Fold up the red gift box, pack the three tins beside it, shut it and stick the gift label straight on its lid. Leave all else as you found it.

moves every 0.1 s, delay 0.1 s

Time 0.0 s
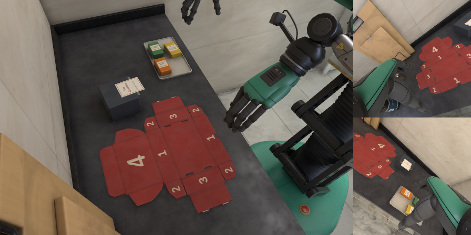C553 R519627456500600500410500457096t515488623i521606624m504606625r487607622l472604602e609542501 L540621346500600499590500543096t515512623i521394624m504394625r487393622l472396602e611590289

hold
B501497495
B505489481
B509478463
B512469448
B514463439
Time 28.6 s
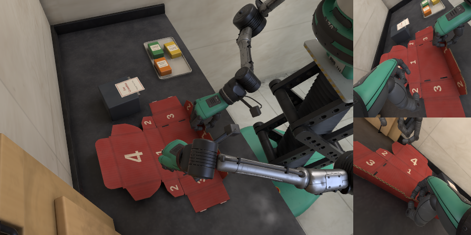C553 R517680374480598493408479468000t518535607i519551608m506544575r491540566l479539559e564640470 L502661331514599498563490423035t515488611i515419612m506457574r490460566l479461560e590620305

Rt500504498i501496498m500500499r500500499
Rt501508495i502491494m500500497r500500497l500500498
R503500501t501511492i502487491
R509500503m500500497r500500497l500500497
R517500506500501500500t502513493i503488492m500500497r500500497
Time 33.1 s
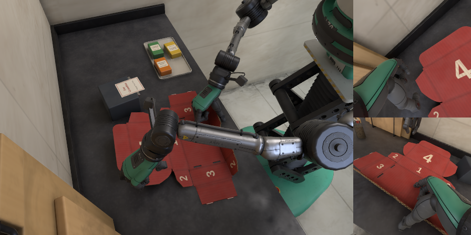C553 R525683380519593468411503455072t515488623i515604624m506544574r490540566l479539559e569641487 L477664327523597507593476529035t515488611i515419612m506457574r490460566l479461560e573616321

R503511502i500502499
R502511501
hold
hold
Ri499500500
hold
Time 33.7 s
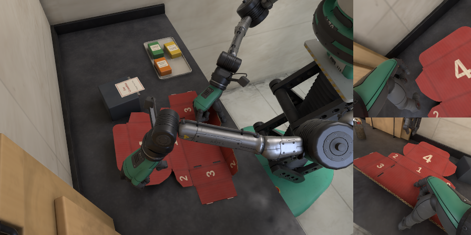C553 R525684381517593466411500455073t515488623i516607623m506544574r490540566l479539559e570641488 L477664327523597507593476529035t515488611i515419612m506457574r490460566l479461560e573616321

L498501499
Ri498499500 L497501498
hold
Ri498498500
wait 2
L496518507500503500500
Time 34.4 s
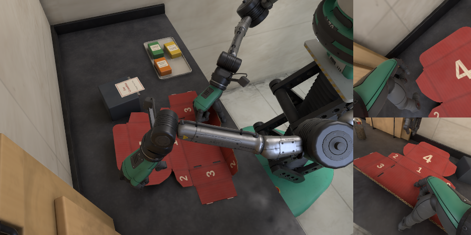C553 R525684381517593466411500455073t515487623i516606624m506544574r490540566l479539559e570641488 L476664327523597507593476529035t515488611i515419612m506457574r490460566l479461560e572616322

L493534513500506500500
Ri498498500 L495535511
L499523504500502500500
L505513501
L509507501
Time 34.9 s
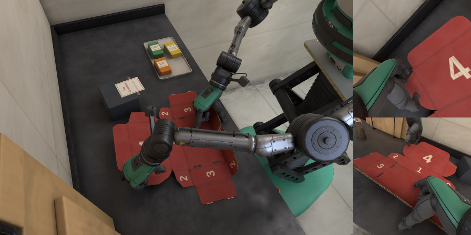C553 R525684381517593466411500455073t515487623i516606624m506544574r490540566l479539559e570641488 L476677331524597506594476523035t515488611i515419612m506457574r490460566l479461560e572620326

L510504501e510506488
L510501502
Rt501501500 L508494502
Ri498499499 L507485502500500500500
Ri498500499 L508478502499500502500
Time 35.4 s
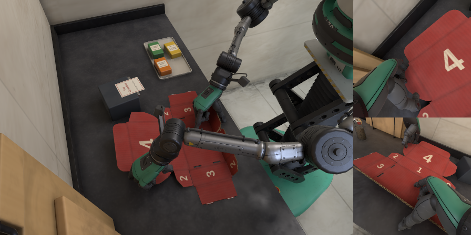C553 R525684381517593466411500455072t516488623i515606624m506544574r490540566l479539559e570641488 L481675332523597505594476523035t515488611i515419612m506457574r490460566l479461560e576622321

L511474502499500504500
Ri498501499 L516471503499500505500
Rt499501501 L520472504499500505500
L524474506499500505500i501501499
Rt499500500i497502498 L527477507499500505500
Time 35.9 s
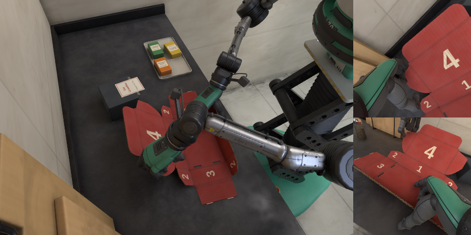C553 R525684381517593466411500455072t516488623i515606623m506544574r490540566l479539559e570641488 L490661334513599503596486524035t515488611i515418612m506457574r490460566l479461560e586623310

L529480507499500505500
L531483508499500505500e525497480
Ri498503498 L533487508
Rt499500499 L534491508
Ri498503498 L534495509i500503500
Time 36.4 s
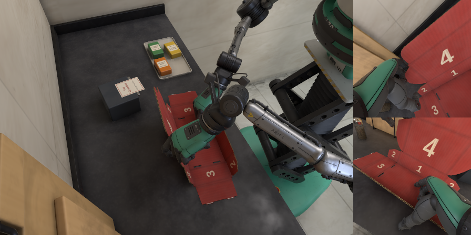C553 R525684381517593466411500455072t515488623i515607623m506544574r490540566l479539559e570641488 L507653338506600501597494524035t515488611i516418612m506457574r490460566l479461560e599622301

Ri498503498 L534498509
R500509501502500497500t499502501i498503498 L535502509
Rt500504501 L534506508
Rt500505502 L533510508
Rt500505501 L532514508
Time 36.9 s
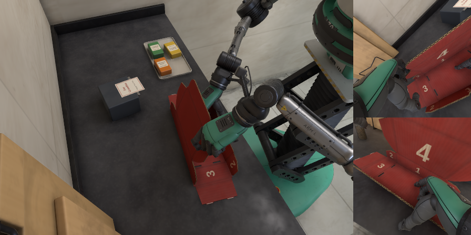C553 R525684381518592466411500454072t515488623i515607623m506544574r490540566l479539559e570641488 L526654343506600501597494524035t515488611i515419612m506457574r490460566l479461560e612620295

L530518507
Rt499504500 L527519506
Ri499503498 L516512504i499502500
L503504501
R500509501 L483492495
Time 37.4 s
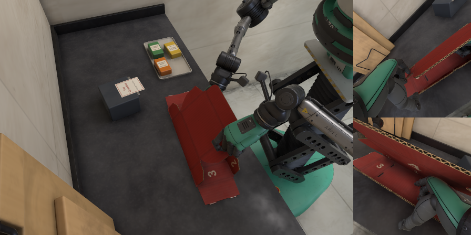C553 R525684381519592467411501454073t516489622i516610622m506544574r490540566l479539559e570641488 L536660346506600501597494524035t515488611i515418612m506457574r490460566l479461560e619618292

Ri498500499 L464482490e475504507
Ri498499500 L447480486
L438485485i500501499
Rt498503501i497498500 L436496485i500500499
L440506484i500499500
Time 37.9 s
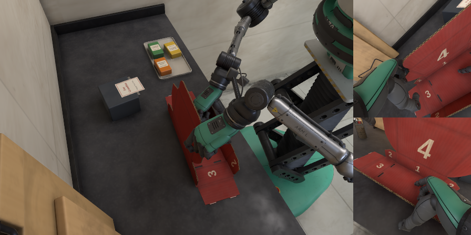C553 R525684381518593467411501454073t516489622i516610622m506544574r490540566l479539559e570640488 L511652339508600502597492524034t515488611i515421611m506457574r490460566l479461560e601622300

Ri498498500 L456512481502501500500i500498501
Ri498498500 L475514476505503500500t500502503i500496504
R501509501 L495518468510506503500t500506509i500491512
Ri497498500 L509521464513508507500t500512512i500488512
Rt497504501 L519522472511508509500t498516509i500488508
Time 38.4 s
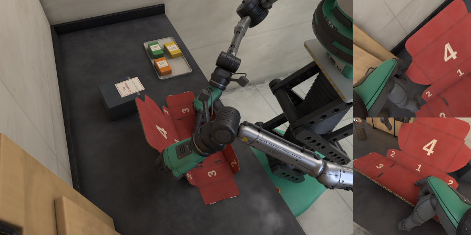C553 R525684381518592467411501454073t516488622i516609622m506544574r490540566l479539559e570640488 L500660326505599514599493515046t515494620i515410623m506457574r490460566l479461560e603622299

Ri497497500 L522519486507508509500t500512504i500493503
L515512496504505505500t502505501i500494500
L505505499501502502500t501502500i500497500
L499501500
hold
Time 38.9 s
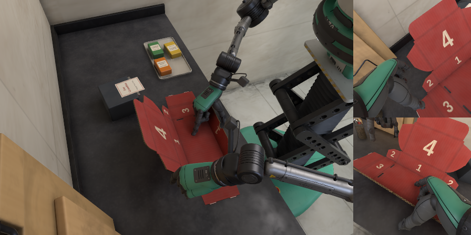C553 R525684380518592466411501454073t516489623i515609622m506544574r490540566l479539559e570640488 L506665323498598520600501507063t515506624i515400625m506457574r490460566l479461560e614621295

Ri498497500
hold
Rt497504500
hold
Ri498496500
Rt497504501
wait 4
Rt497503500
hold
hold
Rt497504501
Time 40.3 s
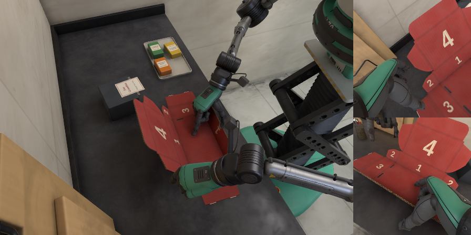C553 R525684380518592467411501455072t515489623i515608623m506544574r490540566l479539559e570640488 L506665323498598520600500507063t515507624i515400625m506457574r490460566l479461560e614621295

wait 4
Rt497503500
hold
hold
Ri499496501
Rt497504501
hold
hold
hold
Rt497504500i498497500
hold
hold
Rt496503500
hold
Ri497497500
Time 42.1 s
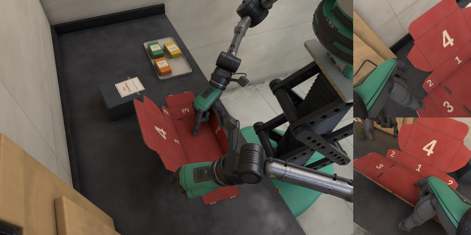C553 R525684381518592467411501455071t515490622i515608623m506544574r490540566l479539559e570640488 L506665323498598520600500507063t515507624i515400625m506457574r490460566l479461560e614621295

Ri497497500
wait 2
L512518505501497500500
Rt497503501 L523534509501495500500e521500496
L518536509
L506526508
L506513509
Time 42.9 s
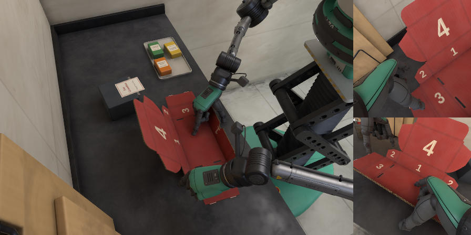C553 R525684380518593467411501455071t515490623i515608623m506544574r490540566l479539559e570640488 L513677326497598521599501511063t515507624i515400625m506457574r490460566l479461560e619623295

L512501510499500500500
Rt498503500 L518496511498499501500
Ri498497500 L519495512497498503500
L514497518497497503500
L508499524496496503500
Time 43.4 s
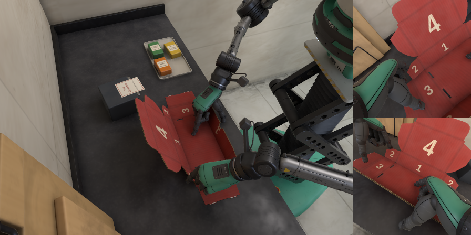C553 R525684380518593467411501454071t515490623i515608623m506544574r490540566l479539559e570640488 L520677331493598517599504513064t515507624i514398625m506457574r490460566l479461560e626621293

L501500528496494502500i502503501
L497502528497494501500i503503501
L495501522498495501500
L496498513499497501500
L503483502499498503500
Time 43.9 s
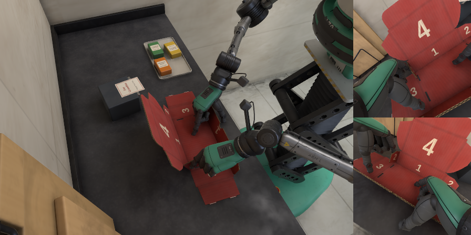C553 R525684381518592467411501454071t515490622i515608623m506544574r490540566l479539559e570640488 L520677343488599511597509523063t515507624i514400625m506457574r490460566l479461560e624631300

L512470493499497505500
L524475487499492503500
L532492487500487501500i500499500e523481488
L528515489500488499500
L517530492500492499500i499499500
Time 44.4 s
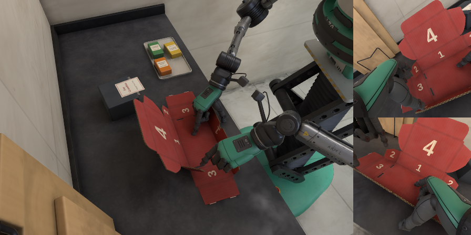C553 R525684381518592467411501454071t515490622i515608623m506544574r490540566l479539559e570640488 L531668339481598508592515536063t515507624i516400625m506457574r490460566l479461560e633623294

L499524493
L484511493
Ri498498500 L477502493
L477501494
L478500496
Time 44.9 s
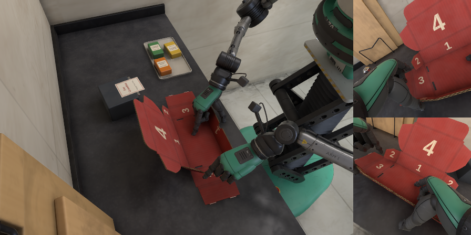C553 R525684381518593467411501454071t515490622i515608623m506544574r490540566l479539559e570640488 L527676335482598507590514541065t515508624i515399625m506457574r490460566l479461560e631628297

L481500500
L488500512501504498500t501498501
L494501523502509496500t501497501
L495503529503510496500
L493505530503508497500
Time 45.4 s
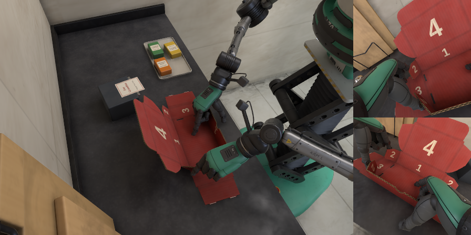C553 R525684381518593467411501454071t515490622i515608623m506544574r490540566l479539559e570640488 L521676341487599510594509533063t514506624i515399625m506457574r490460566l479461560e624632301

L492508529504504498500
Rt498502500 L493509527505502499500t505500501
L495508518i502501500
Rt498502500 L497504509t504501500
L499502503t501497501i501502501
